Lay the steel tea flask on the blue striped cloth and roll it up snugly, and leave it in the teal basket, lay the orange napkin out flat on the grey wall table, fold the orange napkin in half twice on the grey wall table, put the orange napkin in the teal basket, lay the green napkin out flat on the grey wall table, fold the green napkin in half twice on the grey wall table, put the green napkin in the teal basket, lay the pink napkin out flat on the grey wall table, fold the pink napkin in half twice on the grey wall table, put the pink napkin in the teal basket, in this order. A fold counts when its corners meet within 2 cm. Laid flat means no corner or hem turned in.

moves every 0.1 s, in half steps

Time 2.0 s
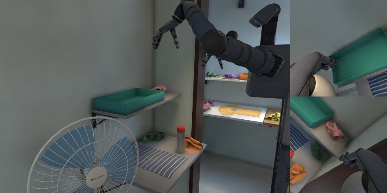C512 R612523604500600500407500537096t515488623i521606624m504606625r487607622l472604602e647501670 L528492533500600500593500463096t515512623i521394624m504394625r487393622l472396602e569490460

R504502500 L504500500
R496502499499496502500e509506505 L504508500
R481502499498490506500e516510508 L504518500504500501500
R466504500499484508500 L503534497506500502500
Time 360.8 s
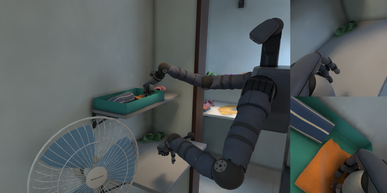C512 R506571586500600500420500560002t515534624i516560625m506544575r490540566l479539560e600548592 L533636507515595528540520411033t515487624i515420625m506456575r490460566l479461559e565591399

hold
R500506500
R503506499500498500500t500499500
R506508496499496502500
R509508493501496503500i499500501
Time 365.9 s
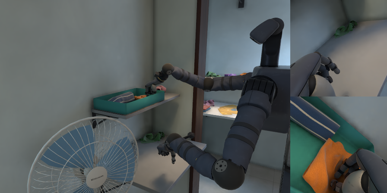C512 R508571583496600502416495555000t517538623i516558625m506544573r490541565l479539558e603552595 L533636507515595528540520411033t515487624i515420625m506456575r490460566l479461559e565591399

R493508517500506500500r500500499
R492508516500506500500
R489508517500506500500
R490508515503506499500t498501500
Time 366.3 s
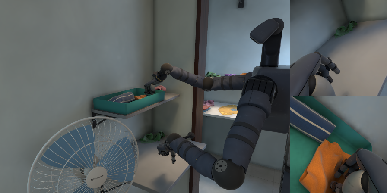C512 R506571585495600502419495558001t516535624i516558625m506544573r490541565l479539558e602551594 L533636507515595528540520411033t515487624i515420625m506456575r490460566l479461559e565591399

R490508513
R492508510500502500500
R493508508500502500500
hold
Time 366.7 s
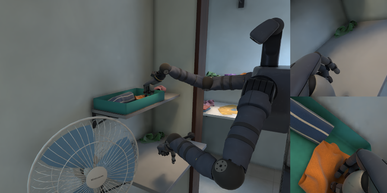C512 R505571586496600502420496560002t515534624i516558625m506544573r490541565l479539558e601550592 L533636507515595528540520411033t515487624i515420625m506456575r490460566l479461559e565591399

R498508506
hold
R497502501500500500500
R499498502t500502500r500500501
R499492504502502501500t499500500i500501500m500500501l500500501
R501476503504504501500t500496500i499504500r500500501
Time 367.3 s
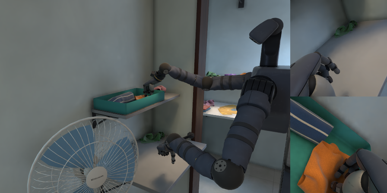C512 R505571587496600502420496560000t515536624i516558625m506544573r490540565l479539559e600549592 L532636507515595528540520411033t515487624i515420625m506456575r490460566l479461559e565591399

R503460499502504501500t500497500i499502501r500500501
R506452496500506500500t500492500i499507500
R508454497500508500500t500497500i500503500
R511456498500508500500t500492500i500508500
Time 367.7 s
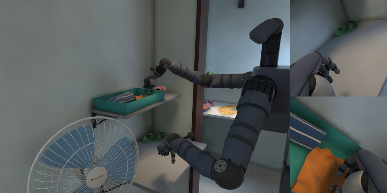C512 R506561586496600503423495564010t515529624i515564625m506544574r490540566l478539559e599544591 L532636507515595528540520411033t515487624i515420625m506456575r490460566l479461559e565591399

R516458498501508498500t500497500i499504500
R519456496499508497500t500492500i499508500
R519458495498508499500t500497500i499503500
R519464495500508500500t500493500i500506500
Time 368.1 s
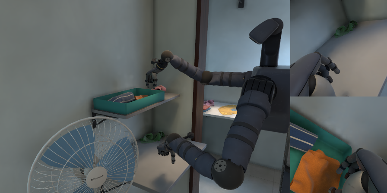C512 R510552585497600503427496568020t515523624i515571625m506544574r490540566l478539559e599540591 L532636507515595528540520411033t515487624i515420625m506456575r490460566l479461559e565591399

R517474496500506500500
R509486499
R504494500
hold
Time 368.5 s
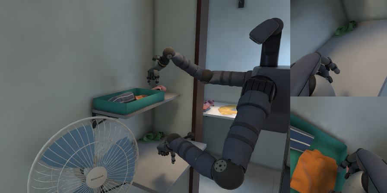C512 R512548585497600503429496570026t515519624i515575625m506544574r490540566l478539559e599538591 L532636507515595528540520411033t515487624i515420625m506456575r490460566l479461559e565591399

R500500500
hold
hold
B502500500
B511500500
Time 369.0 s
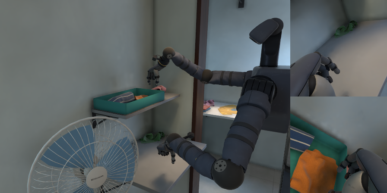C512 R512548585497600503429496570026t515518624i515575625m506544574r490540566l478539559e598538591 L532636507515595528540520411033t515487624i515420625m506456575r490460566l479461559e565591399

B526500500
B539500500
R486510509499502497500 B544500499
R491508507 B542500499
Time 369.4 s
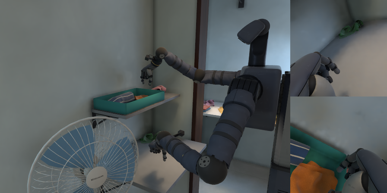C512 R499548593497600503429496571026t515518624i515575625m506544574r490540566l478539559e586538599 L519636515515595528540520411033t515487624i515420625m506456575r490460566l479461559e552591406

B532500500
B516500500
hold
hold
